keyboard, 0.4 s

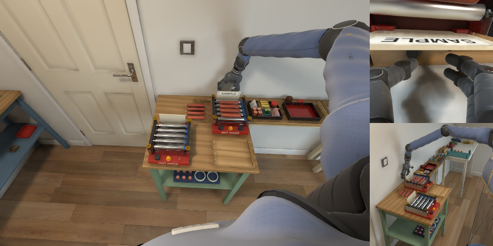R 284 784 910, -16 98 10, -98 -17 5, 50, tips 0 -37 177, 15 35 178, -15 36 178. Base. Head -19 51. Camera 867, 0 78 63, 100 0 0

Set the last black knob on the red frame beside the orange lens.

> f30 w2 k2
